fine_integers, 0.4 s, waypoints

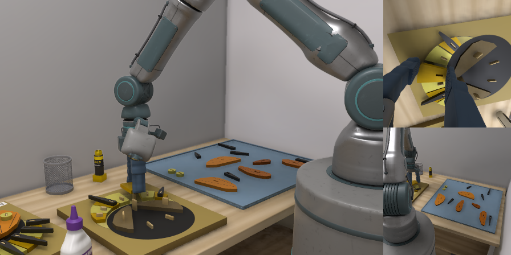R 418 381 60, -10 2 -99, -98 17 10, 58. Base. Camera -566 756 472, 86 -46 -24, -47 -88 0
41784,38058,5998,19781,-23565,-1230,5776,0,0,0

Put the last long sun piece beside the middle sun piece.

41751,38264,5723,19778,-23601,-1230,4799,3,-11,0
